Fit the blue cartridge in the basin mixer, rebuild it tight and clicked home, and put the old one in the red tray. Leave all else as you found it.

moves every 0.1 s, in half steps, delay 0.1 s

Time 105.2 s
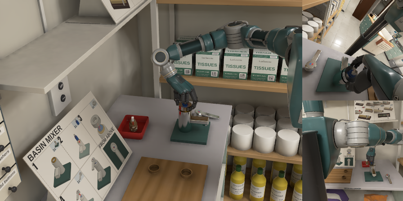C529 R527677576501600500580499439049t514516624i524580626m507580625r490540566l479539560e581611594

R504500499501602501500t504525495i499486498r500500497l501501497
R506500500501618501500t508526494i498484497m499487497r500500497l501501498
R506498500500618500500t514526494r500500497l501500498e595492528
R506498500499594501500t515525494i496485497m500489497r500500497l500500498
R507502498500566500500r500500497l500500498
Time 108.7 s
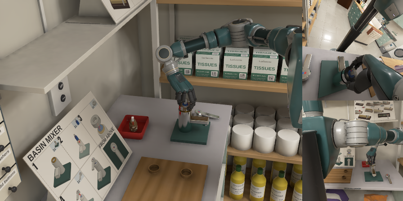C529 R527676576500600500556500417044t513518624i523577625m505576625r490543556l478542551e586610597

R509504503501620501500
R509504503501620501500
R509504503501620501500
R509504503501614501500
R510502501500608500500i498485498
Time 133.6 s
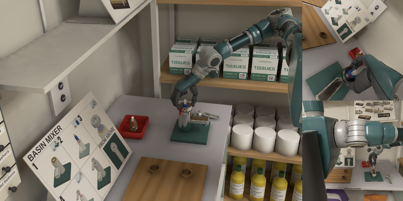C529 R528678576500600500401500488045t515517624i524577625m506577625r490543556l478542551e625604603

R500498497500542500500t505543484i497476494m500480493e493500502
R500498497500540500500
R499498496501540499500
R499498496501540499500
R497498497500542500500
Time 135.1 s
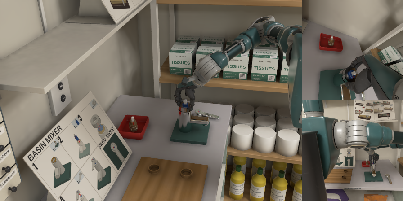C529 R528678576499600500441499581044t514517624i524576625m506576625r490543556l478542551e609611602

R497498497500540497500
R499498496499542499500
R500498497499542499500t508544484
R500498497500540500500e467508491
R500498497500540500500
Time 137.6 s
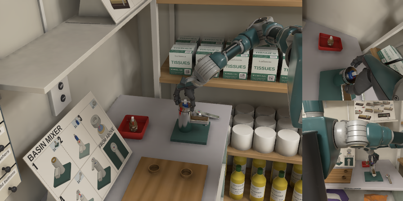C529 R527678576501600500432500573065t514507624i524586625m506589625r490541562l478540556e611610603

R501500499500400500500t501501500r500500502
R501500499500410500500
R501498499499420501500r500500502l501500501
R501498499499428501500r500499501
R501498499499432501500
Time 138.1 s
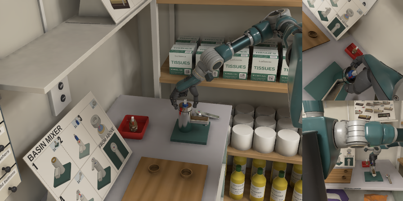C529 R528678576501600501400501499060t515509625i524584626m506584625r490541565l478540558e624604603

R501498499500432500500l500499501
R501498499500432500500e479498502
R500498497500434500500
R500498497499448501500
R501500496497470500500
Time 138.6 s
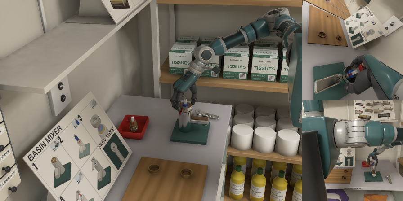C529 R527678576500600501417501444060t515509625i524584626m506584625r490540566l479539560e622603604

hold
hold
hold
hold
R503498497503502500500t500502500i500498500m500497500
R504498496503504500500t500504500i500495500m500495500
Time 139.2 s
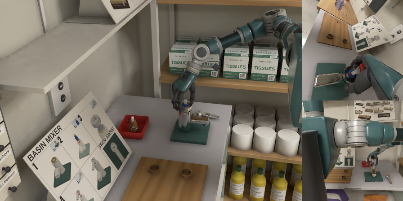C529 R527678576500600500425500434060t515509625i524584626m506584625r490540566l479539560e620604604

R504498496500504500500t500504500m500495500
Rt500504500i500495500m500495500
R501500499500502500500t500504500i500495500m500499500
Rt500504500i500499500
R501500499500504500500t500500499m500499500
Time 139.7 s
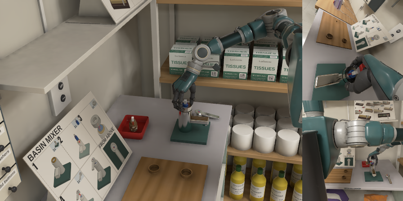C529 R528678576500600500424500436051t515514625i524579626m506580626r490540566l479539560e620604604

R501500499500506500500t501515498i499492499m500491498r500500499l500500499
R501498499500514500500t502530493i498483497m500483495r500500497l501500497
R503498497501522501500t504541487i498477495m499478493
R501500499503532500500r500500497l501501497
R501502499501538499500t507542486i497477495m499478494r500500497l501501497
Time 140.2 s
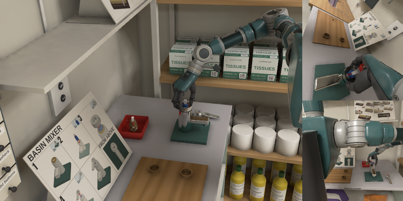C529 R528678576500600500418500443045t513517624i524577625m506577624r490540563l479539557e622604603

R501500499501542499500
R501500499501542499500t509542485r500500497l500500498
R500502500501542499500t510542485r500500497l500500498
R500502500501540499500
R500502500501532499500t513543484r500501498l500501498
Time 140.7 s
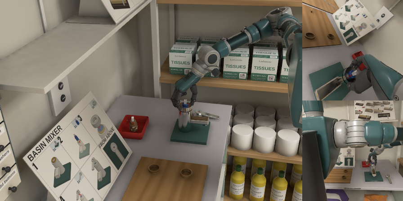C529 R528678576499600500404499472044t509517624i525576625m507577625r490540559l479540554e625603603

R500502503501524499500
R500500503500518497500t517543484
R500500503500518497500m498478493r499501499l500501499
R500502503501518496500t518543484
R500502506503518497500t510541484i496479494r499501499
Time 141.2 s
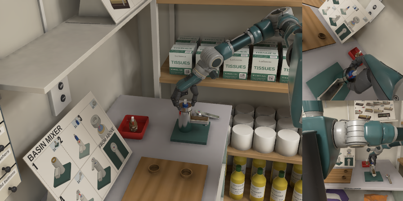C529 R528678575499600499401499490043t515518624i525575625m507577625r490541557l479541552e626603603

R500502506501518499500t506540485m498477492r500502499
R500502508501518499500
R500502508501518499500
R500502508503518497500
R499502510503518497500
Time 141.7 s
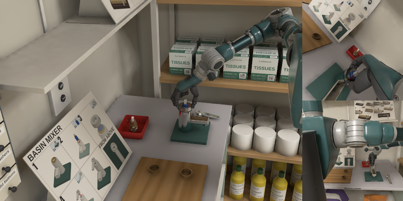C529 R528678574499600500400499501041t517519624i525573625m507577625r490543556l478542551e625604603

R500502511501518499500
R500502511501520499500
R500502511503520497500
R500502511503520497500
R500502511500520497500
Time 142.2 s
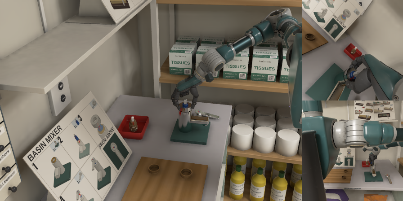C529 R528678574499600500401499512041t515519624i525573625m507577625r490543556l478542551e624604603

R500500500500496500500
hold
hold
hold
hold
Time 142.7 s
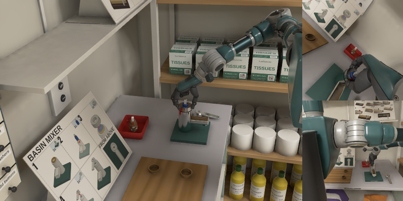C529 R527678574498600500401498511041t516519624i524573625m506577625r490543556l478542551e624604603

R501500501501510499500
R500500503501516499500
R500500503500522500500
R500500503500524500500
R499500504501524499500
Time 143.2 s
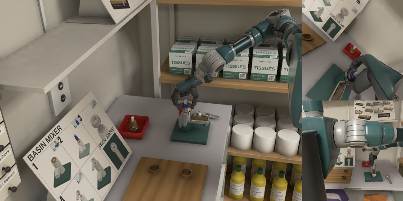C529 R527678574498600500402498518041t514519624i524572625m506577625r490543556l478542551e624605603

R499500504500524497500
R497500506500520497500t513541485i497483495
R499500507501516499500
R499500507501514499500
R501500499500498500500t515542484
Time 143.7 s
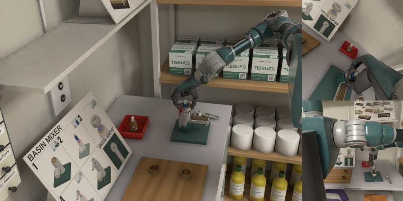C529 R527678573498600500405498530041t511519624i524571625m506577625r490543556l478542551e621606603

hold
hold
hold
Rt515542484m499477493
Rt509522495i498492498m500488497
R500500500499502499500t500499500i501500500m500499500
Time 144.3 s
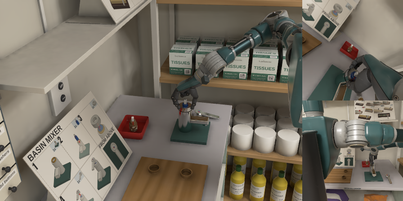C529 R527678573498600500404498528041t512519624i524571625m506577625r490543556l478542551e622606603

Ri500501500m500501500
R501500499500504500500t500499500i500502500m500502500
R503488497t501499500i499502500m500502500
R501466496t501499500i499503500m500502500
R503442500500496500500t502492500i499509500m500508500r500500503l500500502
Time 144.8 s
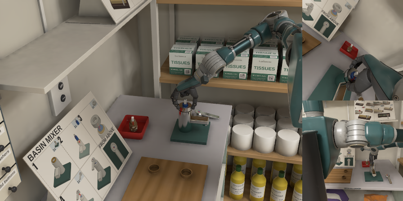C529 R527677573498600500404498529047t512515624i525574625m506580625r490543556l478542551e622606603

R504426504500488500500t502489500i499514500m500512500r500499504l500499503
R510436515501472499500t502491500i500511500m500509500r500497505l501498506
R516466527500454497500t501496500i500505500m500503500r500498505
R520490536500442497500t501500500m500498500r500500504l500500503
R522498541500438500500m500496500r500501503l500500502
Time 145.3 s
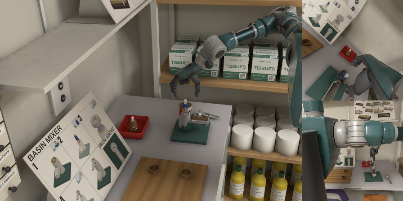C529 R529664576499600500401499511069t514505624i524587625m506591625r490540561l479540556e629601603

R522500541501436501500r500500502l500500502
R522504538501436499500r500500502
R520506536501434499500
R523508539501428499500r500499501l500499501
R526508545500422500500r500499501
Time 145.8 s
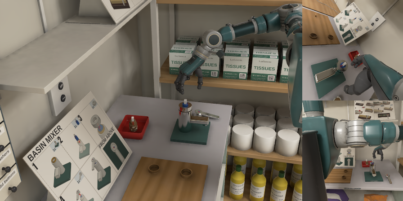C529 R534665587500600500409500459067t515506624i524587625m506587625r490541565l479540559e634599602

R530522552499418499500
R535552559499416499500
R535578559499422499500e432530504
R530588546500438500500
R520582531503460500500
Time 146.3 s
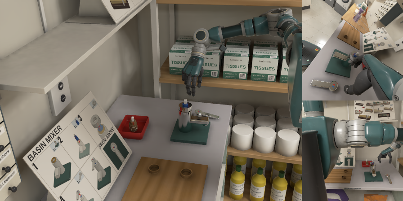C529 R541674601501600499455499410067t515506624i524587625m506587625r490540566l478539560e623604603

R514580514501478499500
R509570506
R504558499
R503540497
hold
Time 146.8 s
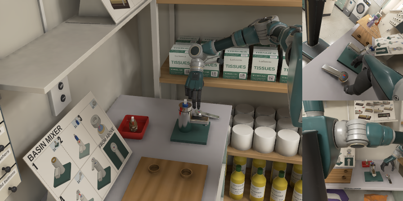C529 R544693606501600499474499404067t515506624i524587625m506587625r490540566l478539560e614611603

hold
hold
hold
R504516499501498501500t500503500i500497500m500498500
R506532497501496501500t500506500i500495500m500495500
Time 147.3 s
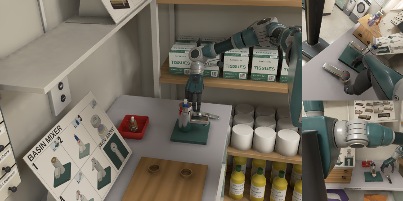C529 R544695606501600499473500404067t515506624i524587625m506587625r490540566l478539560e613612602

R507540496i500495500
R504534496500498500500t500505500i500495500m500495500e482512496
R504530496t500505500i500495500m500495500
R501524499i500495500m500495500
R503516497t500504500i500495500m500495500
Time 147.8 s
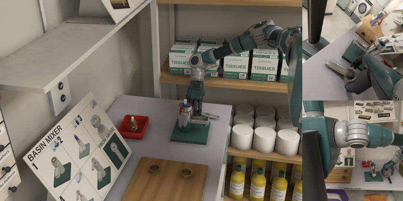C529 R545704606500600500476500403053t515513624i524580625m506581625r490540566l478539560e610615602

R501506496501498501500t500504500i500495500m500495500
Rt500504500i500495500m500495500
R501498499500500500500t500504500i500495500m500495500
Rt500504500i500495500m500495500
R501498499500500500500t500504500i500495500m500495500
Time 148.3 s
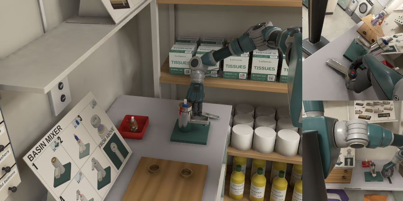C529 R545706606500600500476500403039t515519624i524572625m506573625r490540566l478539560e609616601

R501502496t500499500i500498500m501500500
R503504497t500504499m500498499r500500499
R503508497t500510498i499497499m500496498r500500497l501501498
R503506497t501514498i499495499m499494498
R501504496t501512498m500494498r500500497l501501497
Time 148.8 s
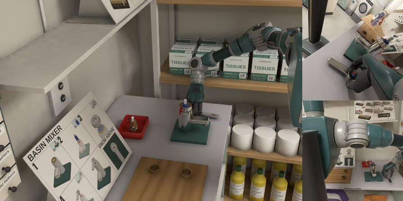C529 R545707606500600500476500403035t515521624i524569625m506571625r490540565l479539559e609617601

Rt501512498i499494499m500493498r500500497
Rr500500497l500500498
Rr500500497l500500498
Rm500493498r500500497l500500498
Rt502520496i499490498m500489497l500501498
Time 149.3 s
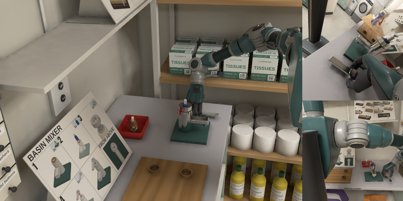C529 R545707606500600500476500403033t515522624i523568625m506571625r490540560l479540555e609617601

Rt503529491i499486496m499485495r500501498l500501498
R503498497t503530491l500501498
Rt503531490i498485495m499483494r500501498l500501498
R501484499l500501498
R500460497r499501499
R499430496500502500500t503528492i498487497m500485495r499501499
R498408493
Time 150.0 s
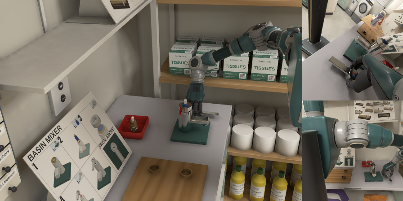C529 R545705606500600500476500403031t515522624i524567625m505570625r490541557l478542551e610616601

R496392487t503531490i498486496m500484494r500502499
R488380478i498485495
R483372469500502500500
R480368466
R472388451e503472503
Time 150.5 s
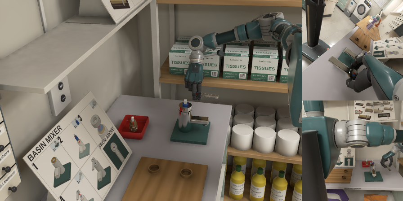C529 R543678603500600500475500403031t515522624i524567625m505570625r490543556l478542551e618606603

R456424421
R445462399
R440488392
R452504412
R471516441
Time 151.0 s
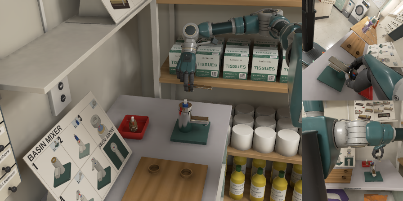C529 R532662584501600500475500403031t515522624i524567625m505569625r490543556l478542551e613604604

R488516472
R500510489
hold
hold
hold
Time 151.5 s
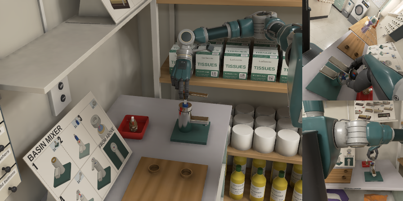C529 R528665576501600500475500403031t515522624i524567625m505569625r490543556l478542551e610606603

hold
R503500494500498500500
R506504491500494500500
R507506490500494500500
R506508494
R504508496
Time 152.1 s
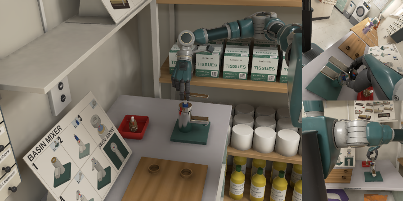C529 R528666575500600500478500403031t515522624i524567625m505569625r490543556l478542551e609606603

R503510497
R503508497
R500508497
R500510497
R501510496
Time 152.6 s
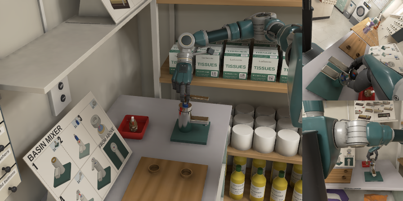C529 R528668575501600500478500403031t515522624i524567625m505569625r490543556l478542551e609607603

R503508497
R503508497
R503510497
R501510496
R501510496
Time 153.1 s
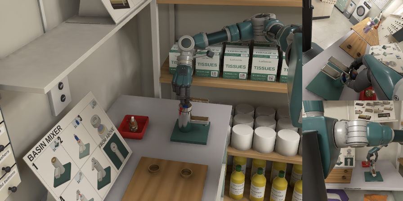C529 R528671575500600500478500403031t515522624i524567625m505569625r490543556l478542551e609607603

R503510497t502531490m501484494e494498500
R503498497
hold
hold
hold
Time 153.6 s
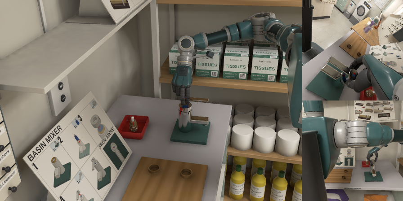C529 R528671575501600500478500403031t514522624i524566625m507570625r490543556l478542551e609607603

hold
hold
R501506496t504536487i497484495m499481493
R501512496t505540484i497482494m499479492
R501518496t506541483i497481493m499479491
R501522496
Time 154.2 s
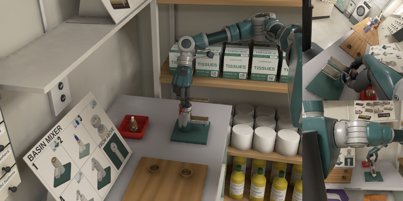C529 R528672575500600500477500403031t514522624i524566625m506570625r490543556l478542551e609607603

R503524497t506541483
R503526497
R503526497
R503528497
hold
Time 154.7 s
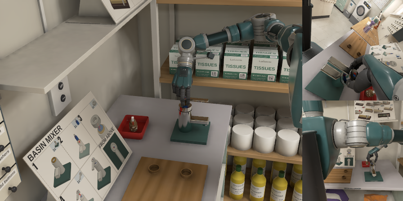C529 R528672575499600500477500403030t515522624i524565624m506568624r490543556l478542551e608607603

hold
R501516499
R501508499
R501500499
R503492497
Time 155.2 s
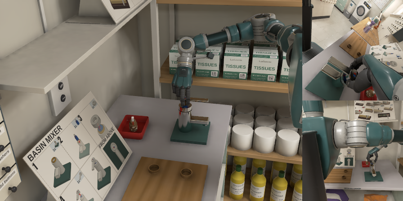C529 R528672575500600500478500403030t515521624i524565624m506568624r490543556l478542551e608608603

R503490497
R503488497
hold
hold
R501494496t503532489i497486495m499484494
R501498496501498501500t501511498i499495499m500494499
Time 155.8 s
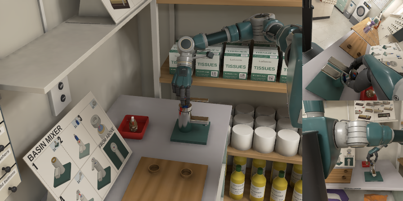C529 R528672575501600499478500403030t515522624i525565625m506569625r490543556l478542551e609607603

R501500496t500499500i500501500m500501500
R501496499t500499500i500501500
R501482499t500499500i500502500m500502500
R501462499t500499500i500502500m500502500
R503444494501506501500t500495499i500506500m500505500r500499501l500499501
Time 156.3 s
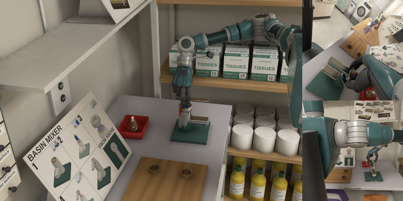C529 R528671575500600500478500402035t515519625i524568625m506571625r490543556l478542551e609607603

R505432489501514504500t500491499i500512500m500511500r500499502l500500503
R511428477503532514500t500488500i500516500m500515500r500498506l500499504
R515430464506550523500t500486500i499518500m500517500r500499504l501497504
R521436456506560528500r500498506l501498505
R519444454506558528500m500505500r500499505
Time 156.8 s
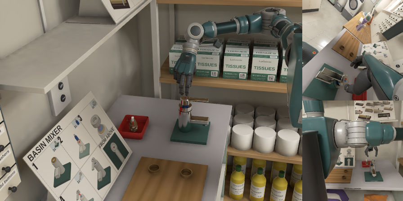C529 R529655572492600503459500409064t515507624i524585625m506587625r490541560l478540555e620602604

R514458463503546523500
R507472473502532516500l500500502
R503488486499518507500r500500501
Rt500501500
hold
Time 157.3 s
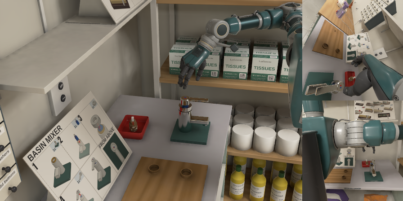C529 R532646565478597512430493429076t515501624i524591625m506592625r490540565l478539559e634598602

hold
hold
hold
R501498496
hold
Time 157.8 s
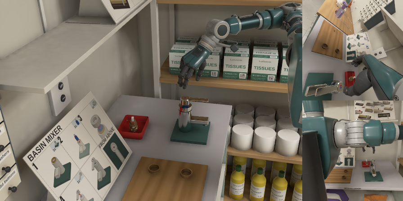C529 R532646565478597511430493429075t515502624i524591625m506592625r490540566l478539560e634598602

hold
hold
hold
hold
hold
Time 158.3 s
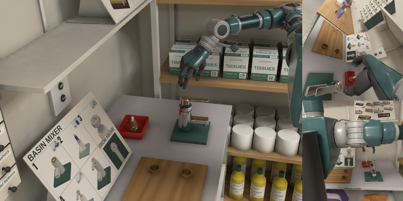C529 R532646565478597511430493429075t515502624i524591625m506592625r490540566l478539560e634598602

done
